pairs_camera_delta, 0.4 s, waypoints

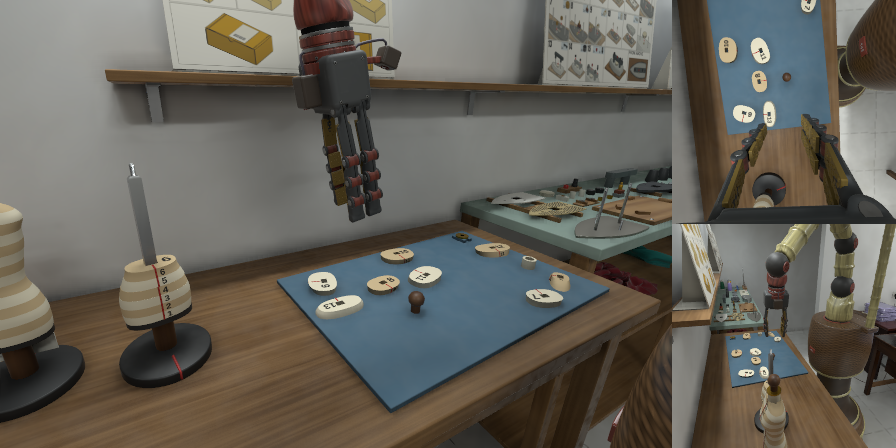R 21 -38 483, 16 90 42, 45 31 -84, 56. Camera 355, 1 -94 -34

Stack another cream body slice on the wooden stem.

position x=+137 y=+43 z=+49 rotation rx=-0.5 ry=+6.0 rz=+3.9
